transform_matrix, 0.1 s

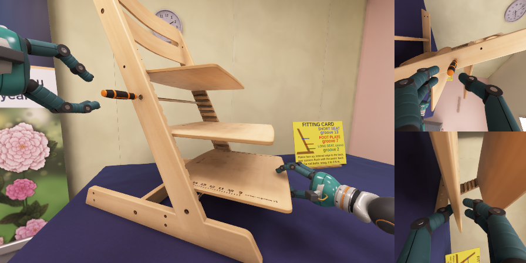R 684 -322 151, 89 45 2, -1 -1 100, 15, tips 0 -18 146, 12 13 147, -12 16 147. L 546 188 419, 88 -48 -5, 8 5 100, 37, tips 0 6 144, 12 -47 147, -12 -50 147. Base. Head -4 8. Camera 200 -7 360, 99 -7 -13, -7 -100 0
right matrix: -0.446 -0.013 0.895 0.684 0.895 -0.013 0.446 -0.322 0.006 1.000 0.017 0.151; gripper: 0.015; thumb: 0.000 -0.018 0.146; index: 0.012 0.013 0.147; middle: -0.012 0.016 0.147
left matrix: 0.473 0.081 0.877 0.546 0.878 0.046 -0.477 0.188 -0.079 0.996 -0.050 0.419; gripper: 0.037; thumb: 0.000 0.006 0.144; index: 0.012 -0.047 0.147; middle: -0.012 -0.050 0.147
base: 0.000 0.000 0.000
head: -0.074 0.131

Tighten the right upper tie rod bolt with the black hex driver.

right matrix: -0.447 -0.014 0.895 0.684 0.895 -0.014 0.446 -0.322 0.006 1.000 0.018 0.152; gripper: 0.012; thumb: 0.000 -0.020 0.145; index: 0.012 0.007 0.147; middle: -0.012 0.010 0.147
left matrix: 0.473 0.081 0.877 0.546 0.878 0.046 -0.477 0.188 -0.079 0.996 -0.049 0.420; thumb: 0.000 0.005 0.144; middle: -0.012 -0.051 0.147
